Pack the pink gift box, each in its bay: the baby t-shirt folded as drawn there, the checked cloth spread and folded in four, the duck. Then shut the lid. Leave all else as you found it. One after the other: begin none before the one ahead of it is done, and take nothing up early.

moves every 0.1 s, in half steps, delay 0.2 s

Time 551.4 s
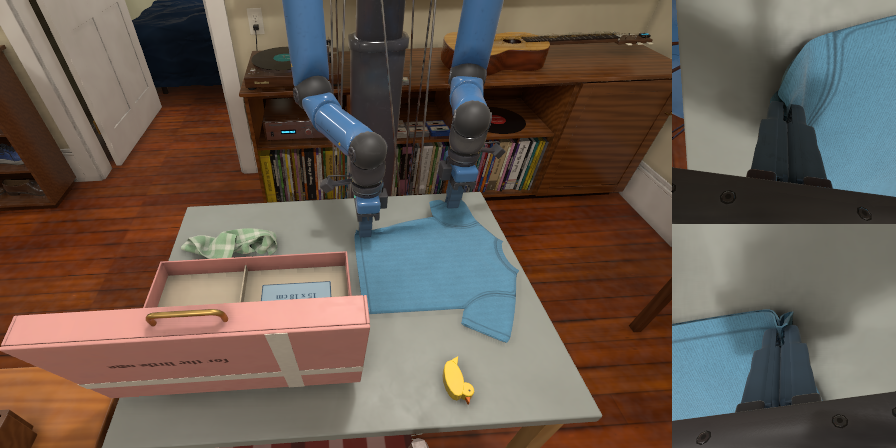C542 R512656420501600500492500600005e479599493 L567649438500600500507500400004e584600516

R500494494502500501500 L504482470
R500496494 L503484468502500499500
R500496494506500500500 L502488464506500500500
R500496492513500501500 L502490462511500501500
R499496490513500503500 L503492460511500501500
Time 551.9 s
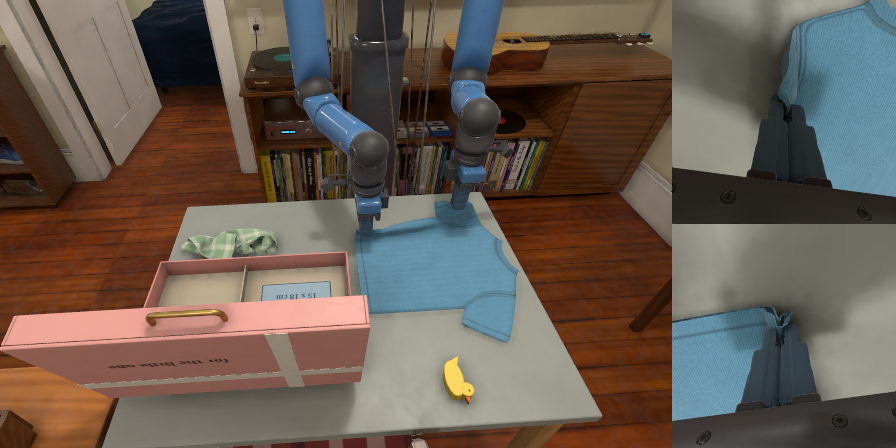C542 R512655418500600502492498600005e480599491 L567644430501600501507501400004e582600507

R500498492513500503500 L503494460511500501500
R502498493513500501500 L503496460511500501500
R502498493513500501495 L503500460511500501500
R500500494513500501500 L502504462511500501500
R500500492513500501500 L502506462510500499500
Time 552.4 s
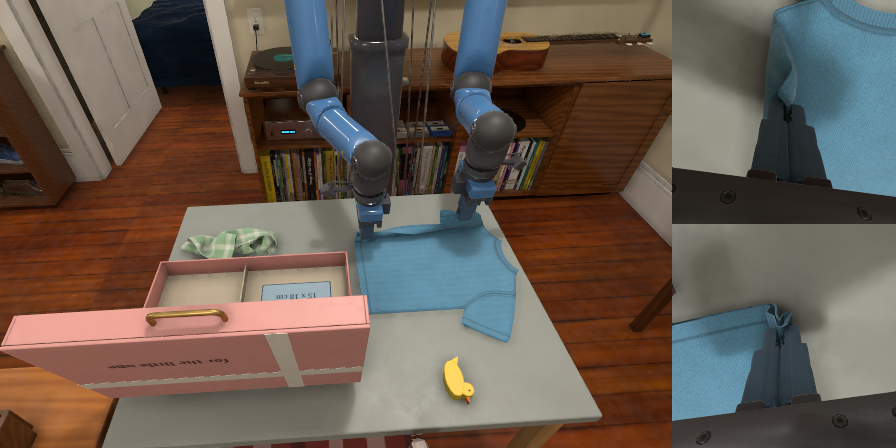C542 R512654416499599513492487599005e483597483 L568642420499599511507511401004e580598491

R500500492513500501500 L502508464510500499500
R500500494513500501500 L503510466511500501500
R500502494513500501500 L503512468511500501500
R500504494513500501500 L503514472509500502500
R501502496513500501500 L501516475509500502500
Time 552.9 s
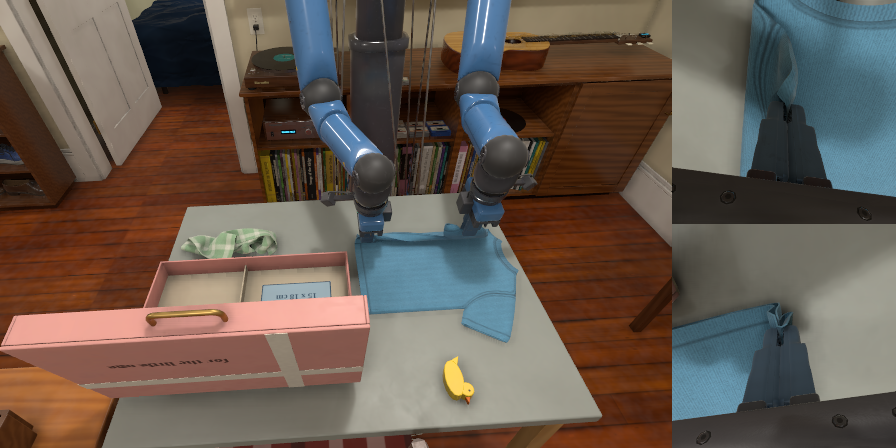C542 R512654414498596526492474596003e486595474 L569645409499597523507523403004e579593476

R501502496511500501500 L502518477508500500500
R501504496511500501500 L501520481508500500500
R499502498511500501500 L502520485508500500500
R499502498511500501500 L502518485508500500500
R499504498511500501500 L501518489508500500500
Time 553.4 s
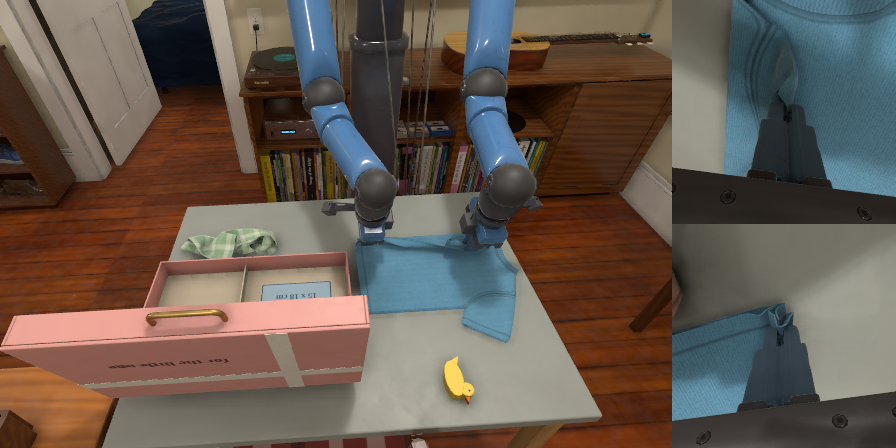C542 R513655413498593537492463593003e488591467 L569650402498595532507532405004e578587464

R499504498509500502500 L500518494506500500500
R500504500509500502500 L501516496506500500500
R500502500508500500500 L501516496506500500500
R500502500506500500500 L499514498504500501500
L500508500504500501500
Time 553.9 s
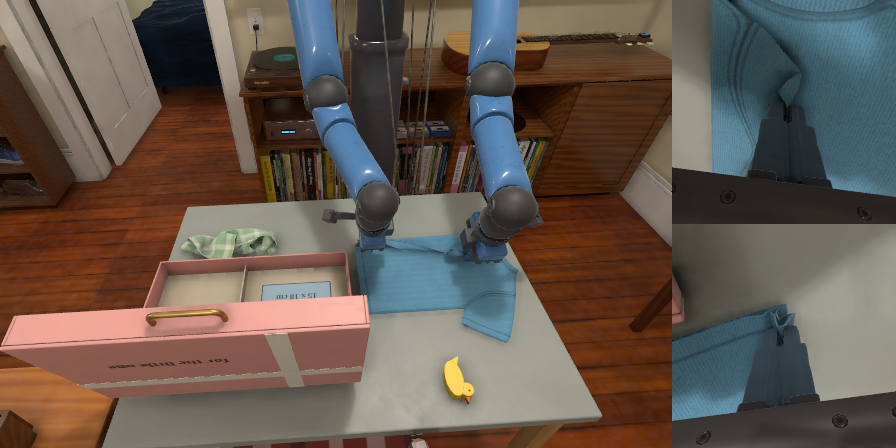C542 R513656412497589545493455589003e490588460 L570655400498592539507539408004e578581455

hold
R501500502
hold
hold
hold
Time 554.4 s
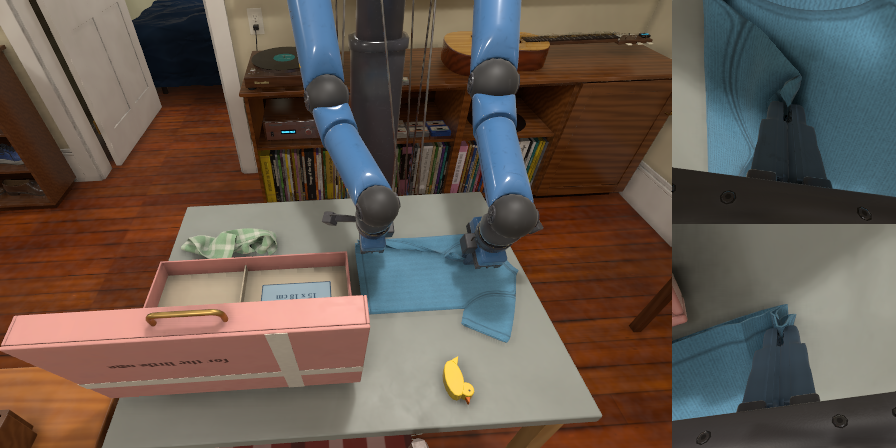C542 R513657412496588547493453588003e490587459 L570657400498591541507541409004e578577451

R499498498498500501510 L500496500496498501508
R499494496494500500520 L499492498494498502518
R501492496492500500500 L501492498494500500500
R501490496492502500522 L501490496494500500520
R500490494491502498500 L501490496494500500500
R499492490489500499500 L500492494494500500500
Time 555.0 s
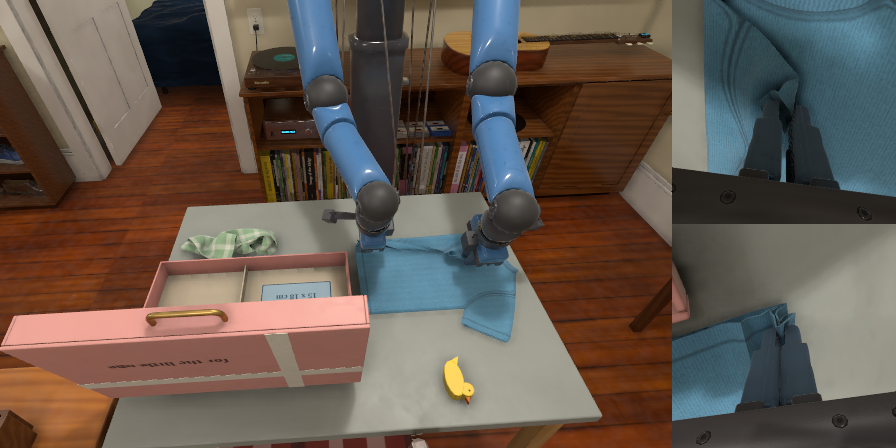C542 R513656411497590544493456590005e490588461 L570656399497592538507538408011e578580454

R501492489489500499500 L500492492492500500500
R502490491489500499505 L499490490492500500505
R501490489489500499500 L502492491491500498500
R501490487489500499500 L501492489491500498500
R501492487489500499500 L501492487491500498500
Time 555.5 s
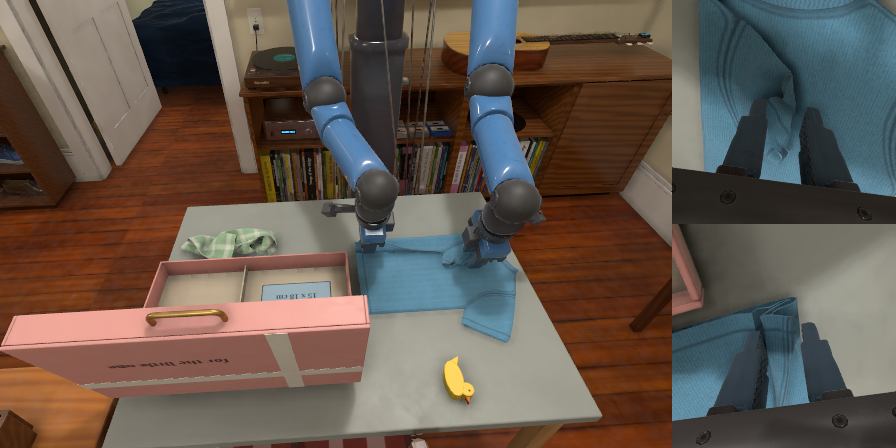C542 R513654409498594535493465593030e488590464 L570653398497595532507532405029e578582457

R500492485489500499500 L501490487492500500500
R500492485490500501500 L501492489492500500500
R502492485492500500500 L503494487492500500503
R502494485492500500500 L501494487493500498500
R501492483492500500500 L501492487493500498500
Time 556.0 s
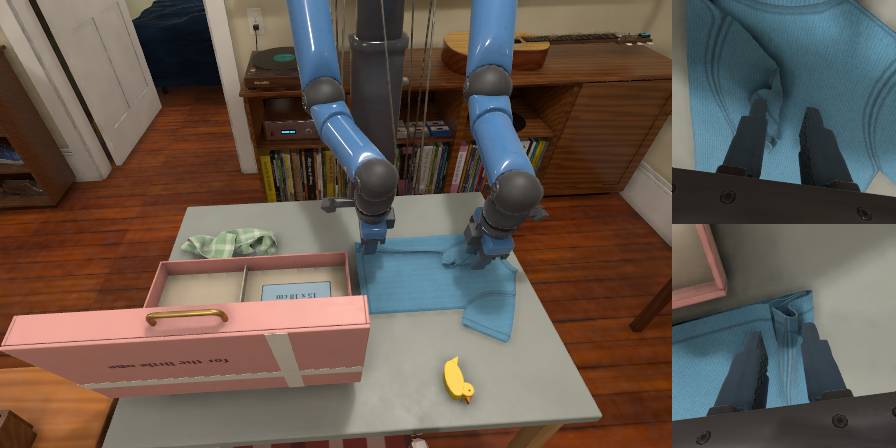C542 R513651405498597525493475597030e488591466 L570651394498597523508523403029e578584459

R501492483494500500500 L501492487492500500500
R501494483493500498500 L503492487492500500500
R501494483491500498500 L502492485494500500500
R501494483492500500500 L500494485494500500500
R501494481494500500500 L501494487494500500500
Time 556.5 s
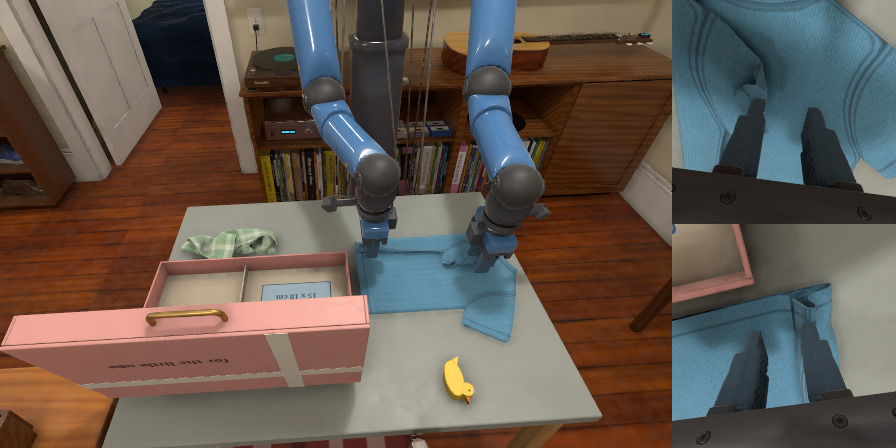C542 R514649400499598518493482598030e488591466 L571649390498599516508516402032e578584460

R501494481494500500500 L501494487494500500500
R501494481492500500500 L502494485491500498500
R503496481492500500500 L502494485491500498500
R503496481494500500500 L501494487494500500500
R501496481494500500500 L501496487494500500500
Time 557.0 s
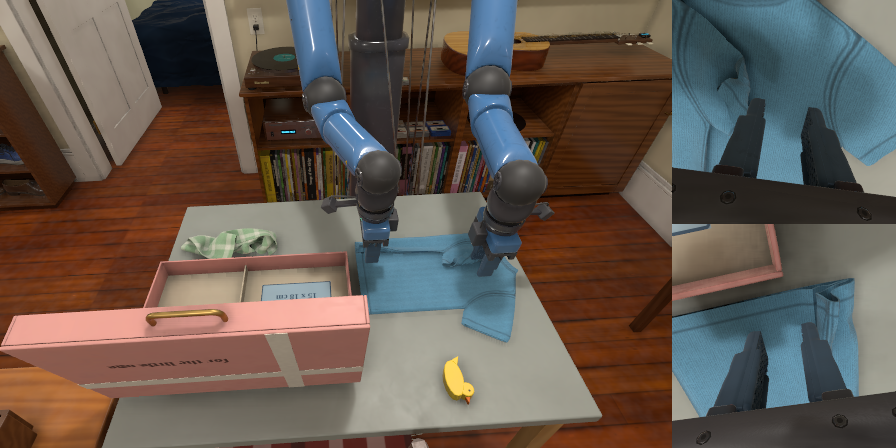C542 R514648395499599511493489599030e488590465 L571647386499600510508510401032e578584460

R500496479494500500500 L501496487494500500500
R501496481494500500500 L501496487494500500500
R501496483493500498500 L501496487
R501498483 L501496489496500499500
R501498483496500499500 L501498489494500500500
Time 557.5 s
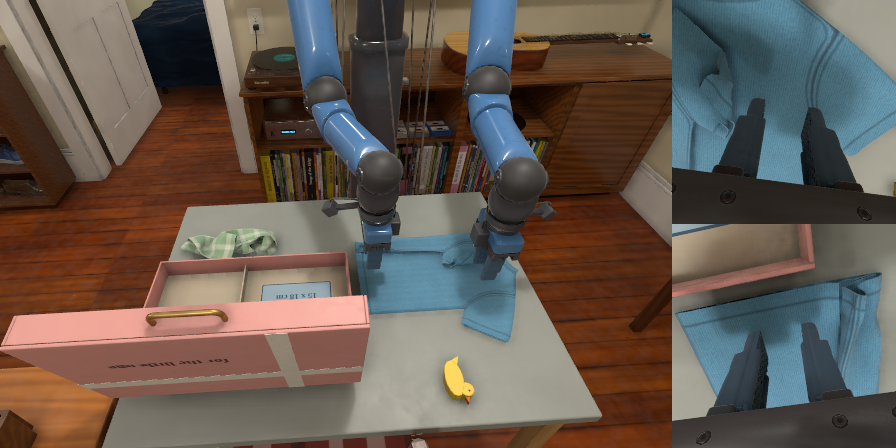C542 R514647390499600505493495600030e489589463 L571646383500600503508503400032e578584460

R502498485494500500500 L500500492
R502500491 L501498496498500501500
hold
hold
hold
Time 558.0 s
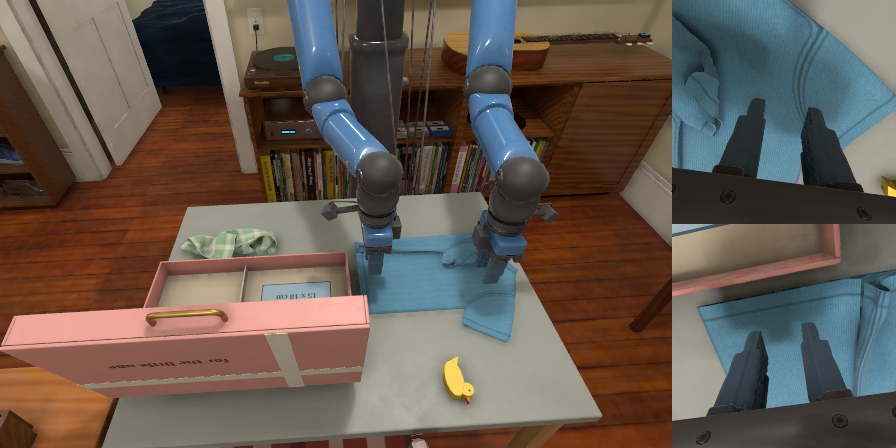C542 R515646386500600500493500600030e489589461 L571646380500600500508500400032e578584460

R499498513498500501470 L499500511498500499468
R498500523 L498500523496500499500
R498500530496500499500 L496500530496500499500
R497498534494500500500 L497500532496500499500
R495500535494500500500 L497500534494500500500
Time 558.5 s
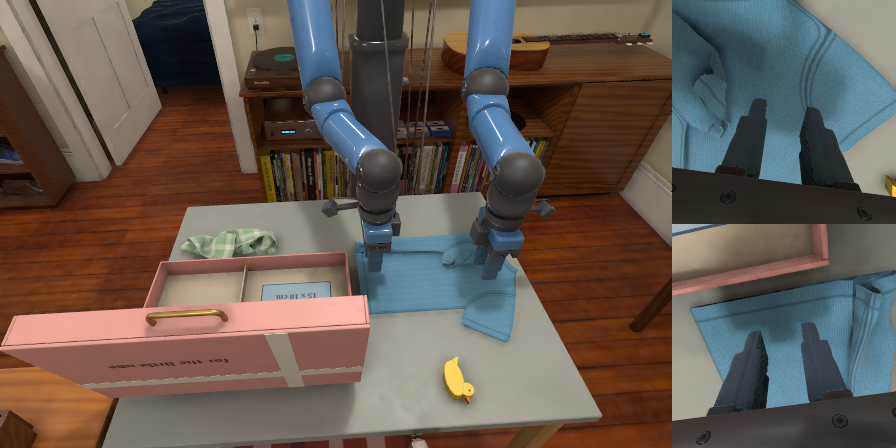C542 R515647389500600499493501600030e489590464 L571646383500600498508498400023e578586463

R497502534496500499500 L497502534494500500500
R498502536496500499500 L497504534494500500500
R496502537494498500500 L495504535494500500500
R496504537494498500500 L496504537494500500500
R496504537494500500500 L496504538494500500500
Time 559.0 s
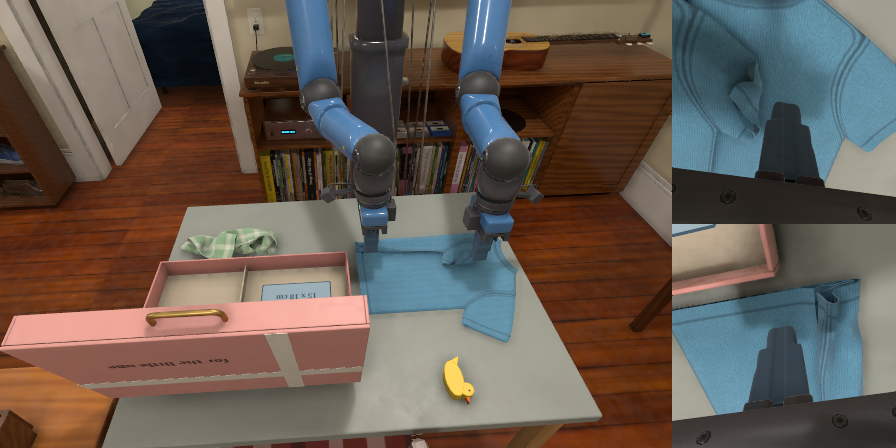C542 R514647398501600493493507599000e485595475 L570647392500600492508492401000e579592475

R496504537494500500500 L496504538494500500500
R498504536494500500500 L496506537494500500500
R498506536494500500500 L496508537494500500500
R496508537494500500500 L494510539493500498500
R493512535492500500500 L494514537493500498500
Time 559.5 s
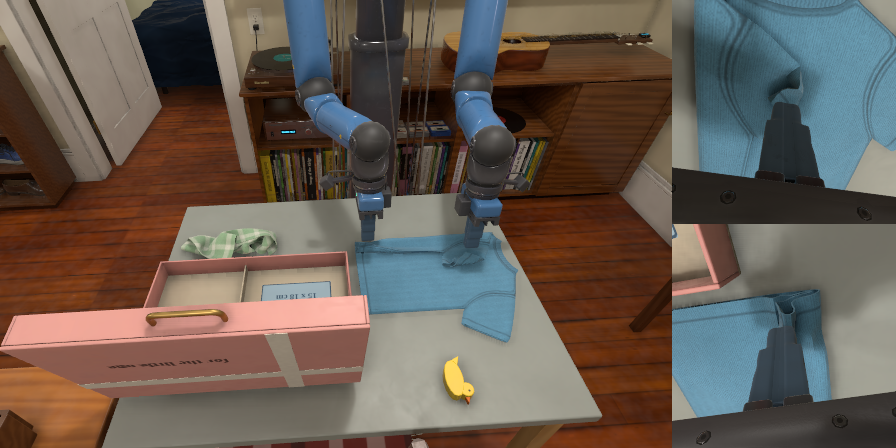C542 R513648408501599487492513599000e481598488 L569648403501599486508486401000e580597488

R495516533492500500500 L497516532494500500500
R496520522494500500500 L497518519494500500500
R498522509496500499500 L500522506
R499524498 L500524494
R500524492 L501524487
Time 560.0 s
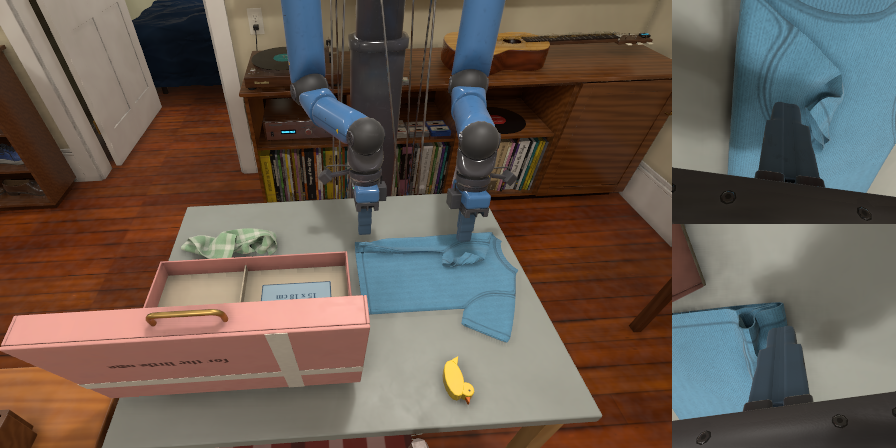C542 R511652416501598480492520598000e477600499 L568652410502598479508479402000e581599500

R501514487 L501516487
R503506487 L501506487
R503500487 L502500485
R500500485 L502500485
R501500483 L501500483
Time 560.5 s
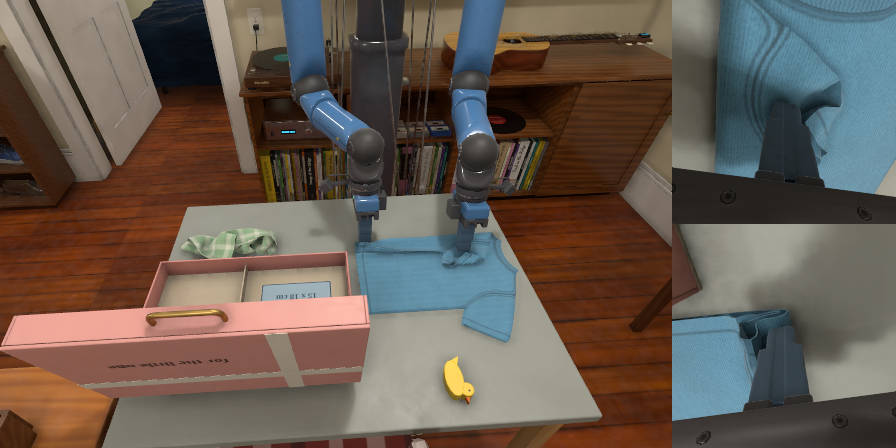C542 R512656413501598480492520598000e477600498 L568656407502598480508480402000e581599498

R501502483 L501500481
R501502483 L501500481
R501500481 L501502481
R501500481 L501502481498500501500
R501500481502500499500 L503500481
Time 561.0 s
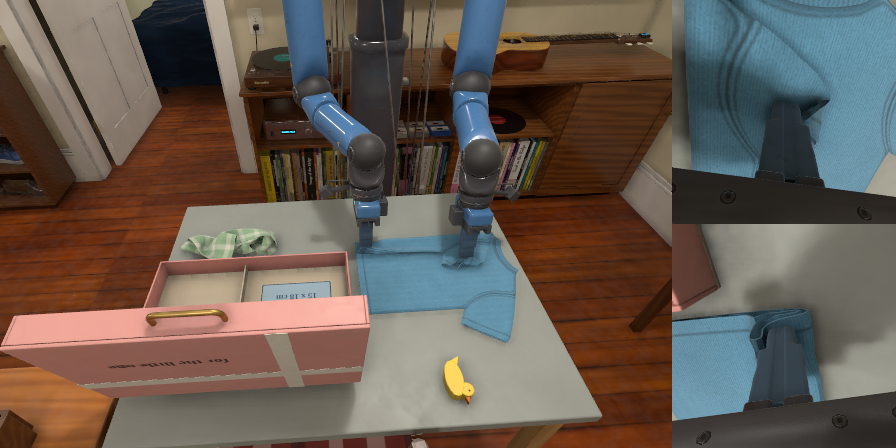C542 R512657409502598480492520598000e479599494 L569657402502598480508480402000e580598494

R503500481 L503498481500500500500
R503502481504500501500 L502500479502500499500
R502500479506500500500 L502502479504500501500
R500500479506500500500 L502500477504500501500
R500500479504500501500 L500500479
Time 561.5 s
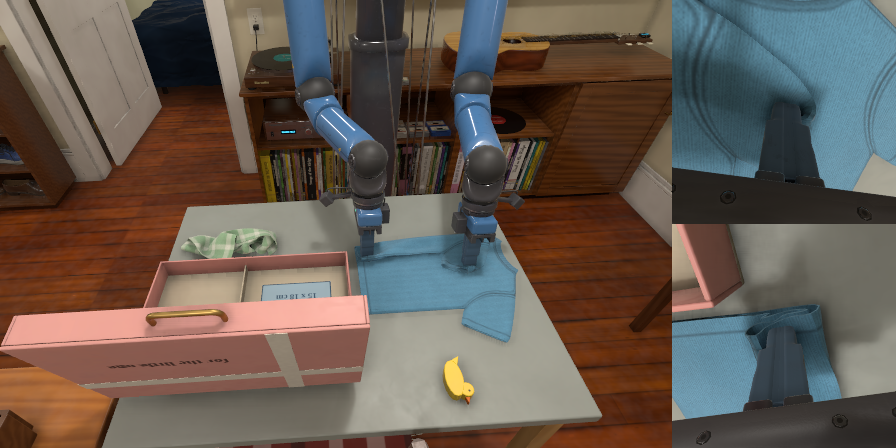C542 R513657403501598482492518598000e481598488 L569657396502598480508480402000e579597488

R503500481504500501500 L500498479502500499500
R503496481504500501500 L502498479504500501500
R503494481504500501500 L502500477504500501500
R503494481504500501500 L502500477504500499500
R503490481504500501500 L502500479504500499500
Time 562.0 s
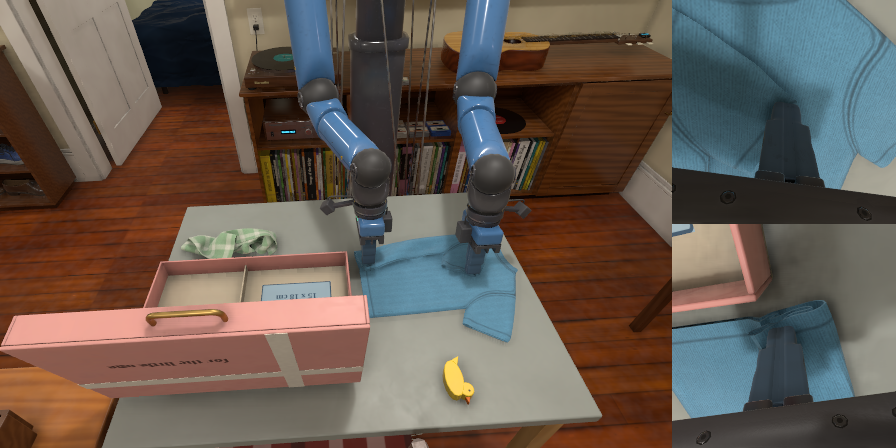C542 R513657398501599487492513599000e484597480 L570657390501599484508484402000e579594480

R503488482506500500500 L503498481504500501500
R503488482 L501494481504500501500
R503490481504500499500 L501492481504500501500
R501490481504500501500 L501488481504500501500
R501490481504500501500 L501486483506500500500
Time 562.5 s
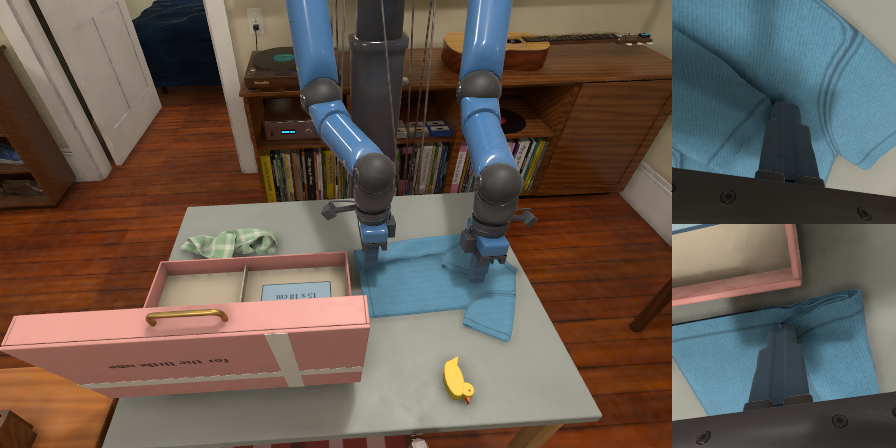C542 R514654392501600492492508599000e486594473 L570657384501599488508488401000e578591471

R501492483504500501500 L501486483506500500500
R501492481 L501488483504500501500
R501492483502500499532 L500488484504500501532
R501492483502500499500 L500488485504500501500
R501494483504500501500 L502490485504500501500
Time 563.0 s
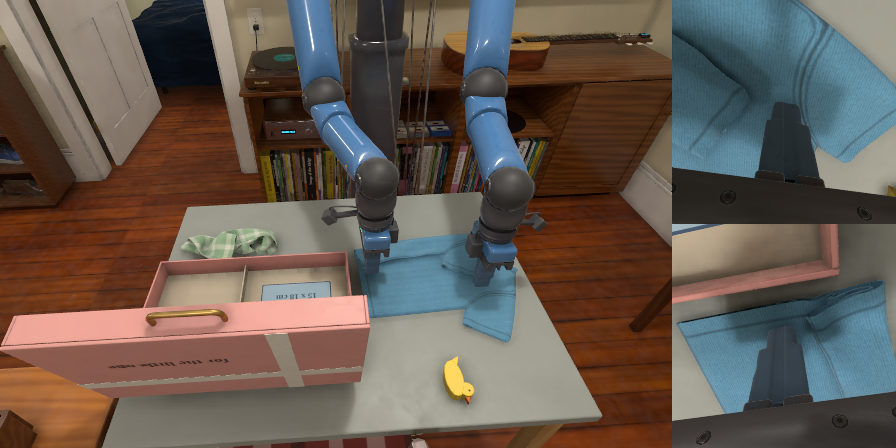C542 R514652387500600495492505600000e488591466 L570654380500600493508493401000e578586464

R501494483 L502492485504500501500
R502494485502500499500 L501490483504500499500
R502494485502500499500 L502492485504500499500
R502494485502500501500 L501492487504500501500
R501496487502500501500 L501492487
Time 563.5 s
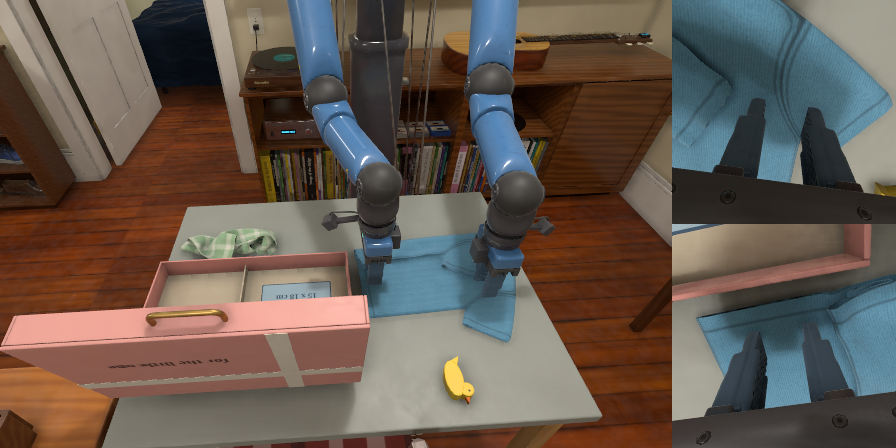C542 R515651382500600498492502600032e489588460 L571651375500600497508497400032e578582456

R501496489502500499500 L501494489502500499500
L500496494502500499500
R499498498
hold
hold
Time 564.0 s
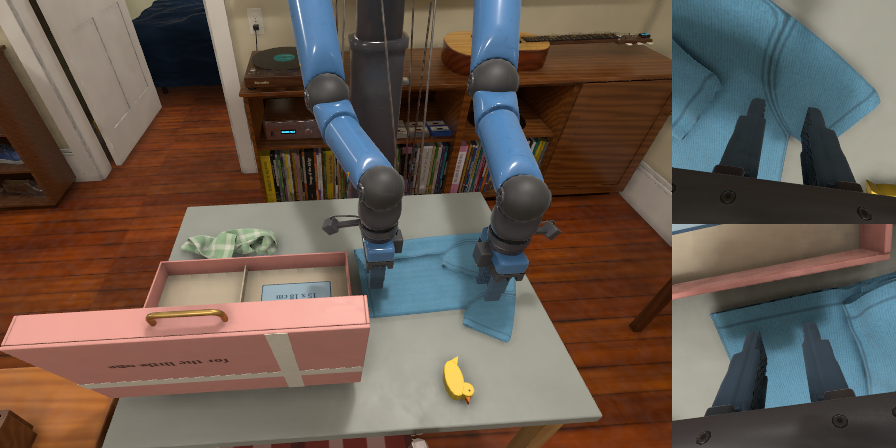C542 R515650379500600500492500600032e490585456 L571650372500600500508500400032e578577451

R500500515502500499505
R501500527502500501511
R501502533502500501500
R501502535502502499518
R501504535
R500504531502500499509
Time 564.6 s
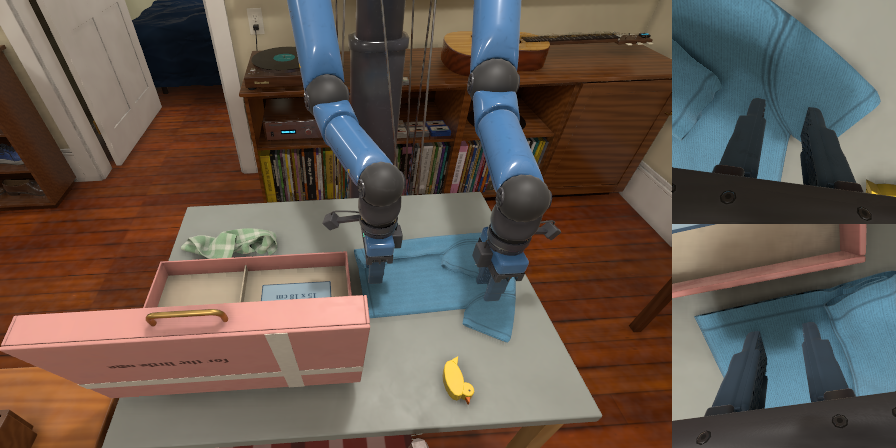C542 R515650384500600501492499600033e490587459 L571650372500600500508500400032e578577451

R499506527504500501500
R501510525
R502516520
R500520516
R499522513
